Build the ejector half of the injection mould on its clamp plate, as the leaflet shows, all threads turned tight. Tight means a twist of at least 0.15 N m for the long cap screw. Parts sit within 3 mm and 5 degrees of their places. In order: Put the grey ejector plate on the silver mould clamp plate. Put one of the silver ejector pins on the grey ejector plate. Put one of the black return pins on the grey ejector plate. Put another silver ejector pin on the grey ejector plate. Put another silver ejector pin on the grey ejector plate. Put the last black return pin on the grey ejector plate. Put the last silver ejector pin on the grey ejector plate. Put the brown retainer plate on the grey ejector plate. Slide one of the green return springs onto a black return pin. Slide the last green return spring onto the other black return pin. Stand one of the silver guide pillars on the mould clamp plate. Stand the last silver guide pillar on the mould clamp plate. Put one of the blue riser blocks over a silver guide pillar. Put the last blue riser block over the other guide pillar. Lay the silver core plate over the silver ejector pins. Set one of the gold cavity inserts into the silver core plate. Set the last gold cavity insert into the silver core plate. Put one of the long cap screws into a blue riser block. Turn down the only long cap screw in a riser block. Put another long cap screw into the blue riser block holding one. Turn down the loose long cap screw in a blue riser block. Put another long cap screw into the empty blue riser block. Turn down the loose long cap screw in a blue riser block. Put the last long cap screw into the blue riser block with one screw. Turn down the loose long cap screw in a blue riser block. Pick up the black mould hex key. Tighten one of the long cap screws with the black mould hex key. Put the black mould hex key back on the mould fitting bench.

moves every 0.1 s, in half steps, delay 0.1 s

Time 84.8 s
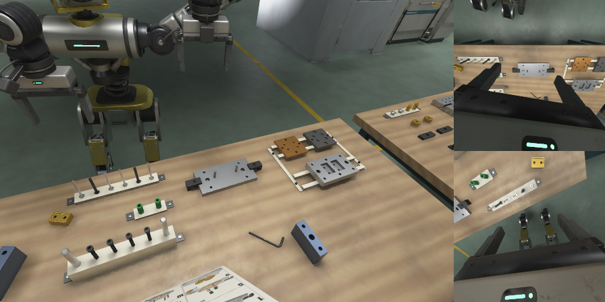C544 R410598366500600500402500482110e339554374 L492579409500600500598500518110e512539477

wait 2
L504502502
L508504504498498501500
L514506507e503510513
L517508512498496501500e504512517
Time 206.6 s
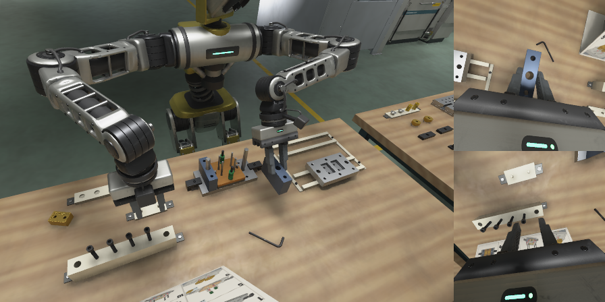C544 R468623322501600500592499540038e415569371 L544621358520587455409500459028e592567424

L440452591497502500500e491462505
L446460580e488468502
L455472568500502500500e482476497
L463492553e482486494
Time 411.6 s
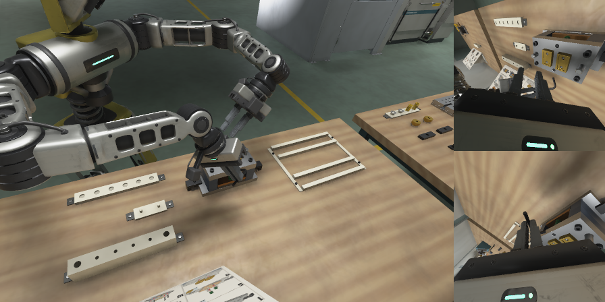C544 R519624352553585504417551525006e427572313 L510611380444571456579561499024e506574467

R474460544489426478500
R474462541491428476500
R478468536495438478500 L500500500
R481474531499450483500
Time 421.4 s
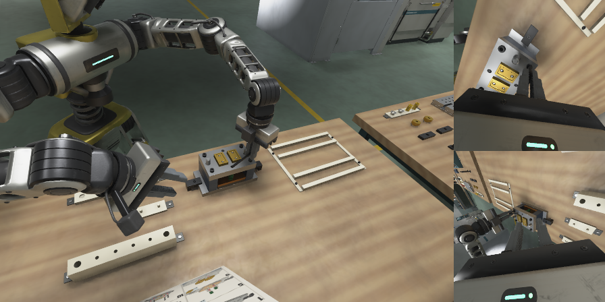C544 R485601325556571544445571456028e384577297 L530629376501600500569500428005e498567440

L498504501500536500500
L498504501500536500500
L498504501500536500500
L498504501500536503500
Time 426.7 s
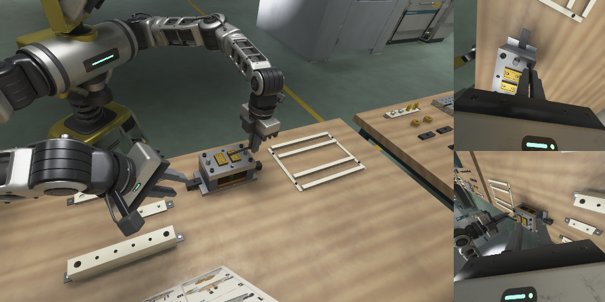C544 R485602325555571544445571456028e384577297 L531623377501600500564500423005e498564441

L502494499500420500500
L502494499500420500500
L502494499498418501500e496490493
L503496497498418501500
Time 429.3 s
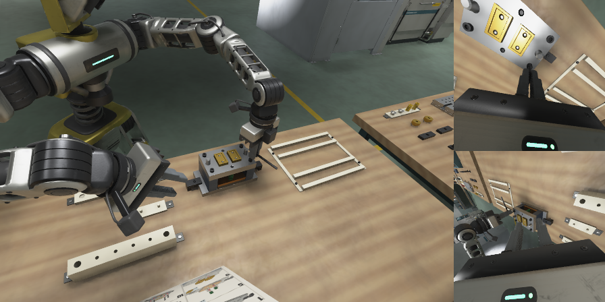C544 R485602325556571544445571456028e384577297 L532629376500600500572500569005e497565438

L499504498500536500500
L497504500500536500500
L497504500500536500500
L499504498500536500500
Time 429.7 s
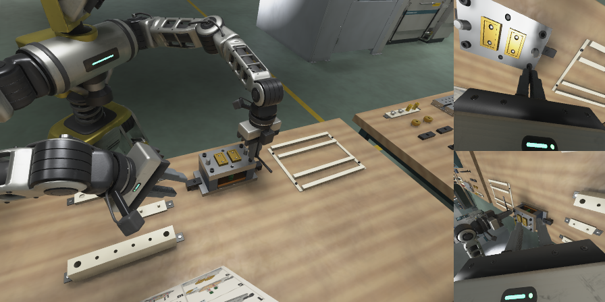C544 R485602325556571544445571456028e384577297 L532629376500600500587499549005e497565438

L499504498500534500500
L500504500500522500500
L500504500
hold
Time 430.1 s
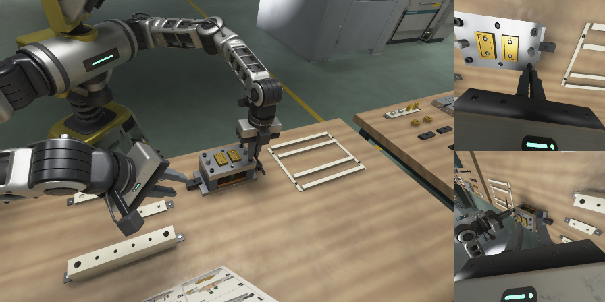C544 R485602325556571544445571456028e384577297 L531629375500600500596500528005e497566439

hold
L500504500500514500500e499496496
L497504500500528500500
L497504500500536500500
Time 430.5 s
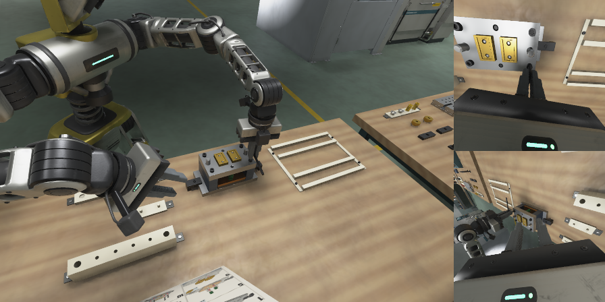C544 R485602325556571544445571456028e384577297 L531629375500600500598500522005e497566438

L499504498500536500500
L499504498501536502500
L499504498500536500500
L499504498500536500500
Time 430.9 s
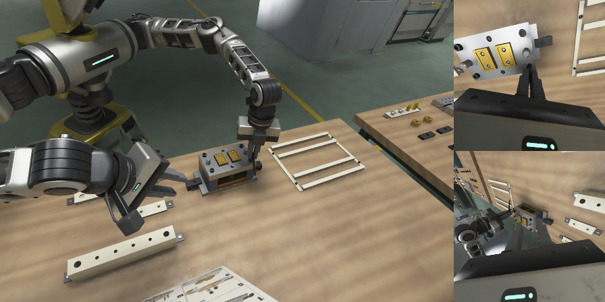C544 R485602325556571544445571456028e384577297 L531629375500600500600500492005e497566439

L498504501500534500500
L498504501500522500500
hold
hold
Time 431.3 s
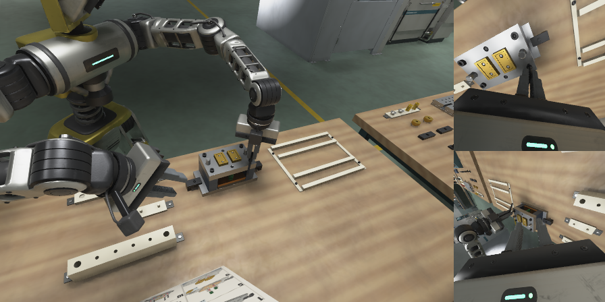C544 R485602325556571544445571456028e384577297 L531629375501600500597499476005e498567439

L499504498501514502500
L497504500501530502500
L497504500500536500500e500496500
L498504501498536501500
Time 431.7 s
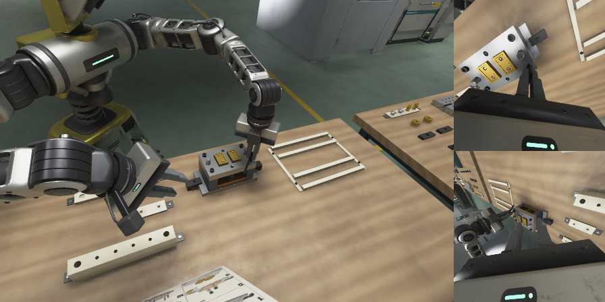C544 R485602325556571544445571456028e384577297 L530629375500600501593500463005e497567439

L498504501500536500500
L497504503500536500500
L497504503500536500500
L498504501501534502500
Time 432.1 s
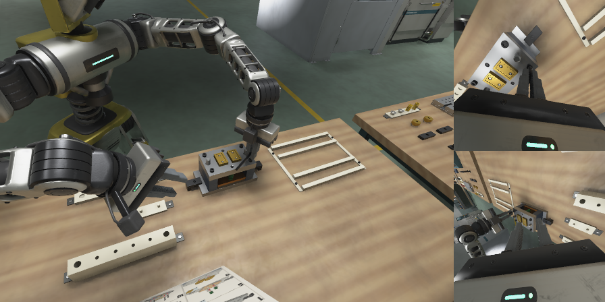C544 R485602325556571544445571456028e384577297 L530629376501600500581499441005e498566440

L500504500501522502500
hold
hold
L498504501500514500500
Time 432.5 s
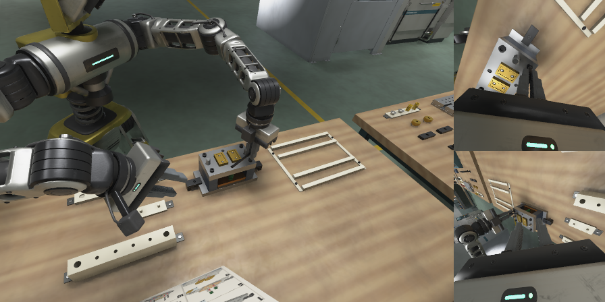C544 R485602325556571544445571456028e384577297 L530629376500600500572500431005e498567440

L498504501500530500500
L498504501500536500500
L497504500498536501500e501498504
L497504500498536501500
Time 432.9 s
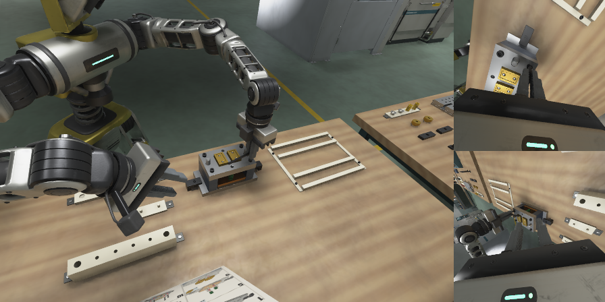C544 R485602325556571544445571456028e384577297 L529629376501600500554500416005e498567441

L497504500500536500500
L498504501500536500500
L500504503501534502500
L501504502501522502500
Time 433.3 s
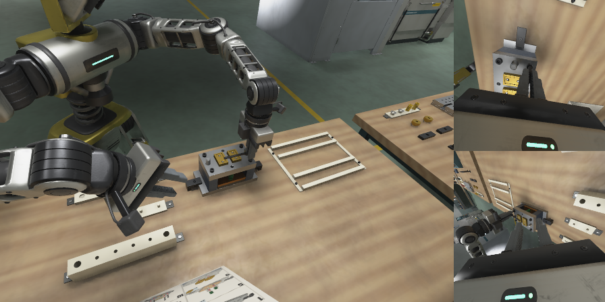C544 R485602325556571544445571456028e384577297 L529629376501600500534499406005e499567442

L500504500
hold
hold
L498504501500514500500
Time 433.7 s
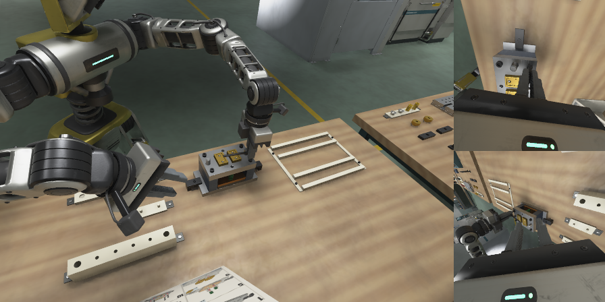C544 R485602325556571544445571456028e384577297 L529629376501600500528500404005e499568441

L498504501500528500500
L498504501500536500500
L500504500500536503500e498500501
L501504502500536503500
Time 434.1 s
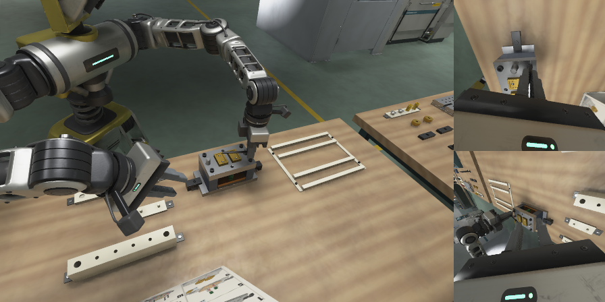C544 R485602325556571544445571456028e384577297 L529629377500600500505500400005e499568442

L503504503500536500500
L501504504500536500500
L500504503500534500500
L498504501500522500500
